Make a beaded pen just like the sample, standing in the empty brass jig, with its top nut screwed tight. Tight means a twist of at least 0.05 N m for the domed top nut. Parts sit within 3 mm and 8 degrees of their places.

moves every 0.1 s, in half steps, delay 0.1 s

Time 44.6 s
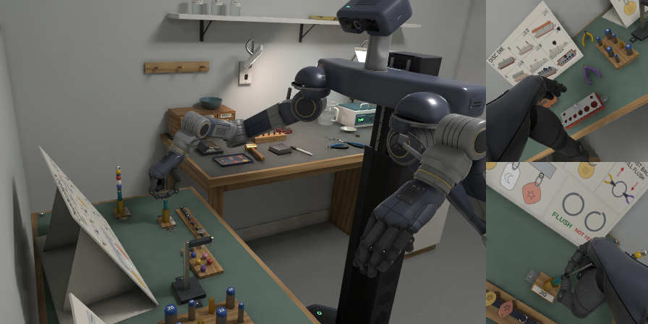C521 R447636512504600494416500446001t518535606i519557608m506544565r490542558l478541552e498609598 L565598395500600500588500548096t515512623i521394624m504394625r487393622l472396602e639604418

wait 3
Rt500502499i500498499
Rt500501500i500499500
Rt500498500i500502500
Rt500497501i500503500
R502500501t500495501i500504500
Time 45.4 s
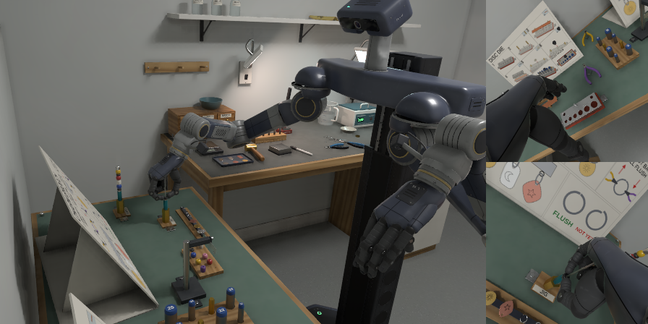C521 R447637513504600494416500446002t517534606i519558608m506544565r490542558l478541552e498610599 L565598395500600500588500548096t515512623i521394624m504394625r487393622l472396602e639604418

Rt500496500i499505500
Rt500498499m500499504r500500503l500499503
Rm500500506r500499504
R502498501m500499507r500499503
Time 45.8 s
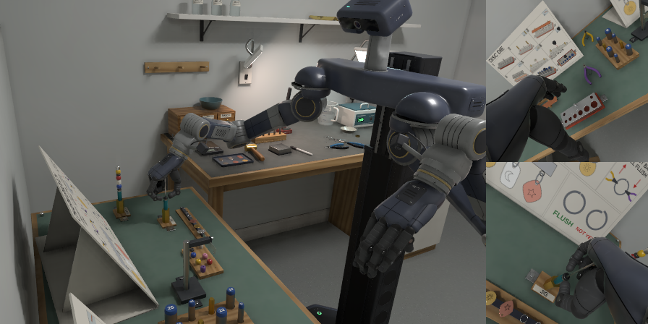C521 R447637513504600494416500446009t517530606i518563608m506544566r490542558l478541553e498610598 L565598395500600500588500548096t515512623i521394624m504394625r487393622l472396602e639604418

Rm500500505r500500502l500500502
Rm500500503r500500502
Rt500500501m500500502l500500502
Rr500500502
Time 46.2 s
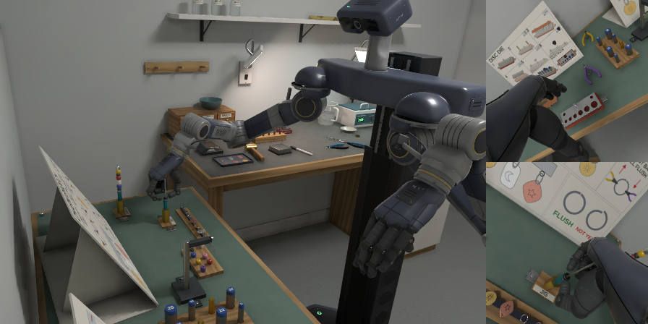C521 R447637513504600494416500446009t517530606i518564608m506544573r490541562l478540556e498610598 L565598395500600500588500548096t515512623i521394624m504394625r487393622l472396602e639604418

R502486501r500500502l501500502
R502462501r500500502
R502438501
R502420501r500499501l500499501e473454495
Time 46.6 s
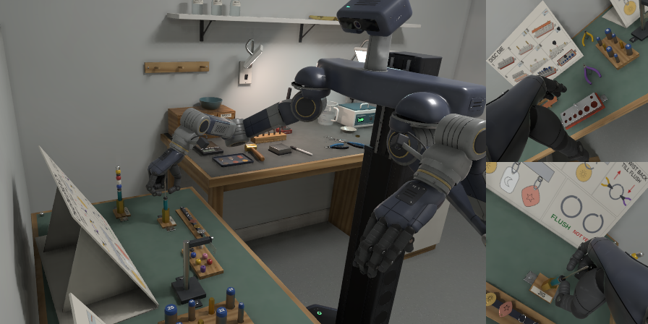C521 R447632513504600494416500446009t517530607i518564608m506543574r490541565l478540558e497609598 L565598395500600500588500548096t515512623i521394624m504394625r487393622l472396602e639604418

R507420492503498503500r500499501e468446488
R514430478510496506500
R528456455510494506500t500499500i500501500
R543488429505492504500
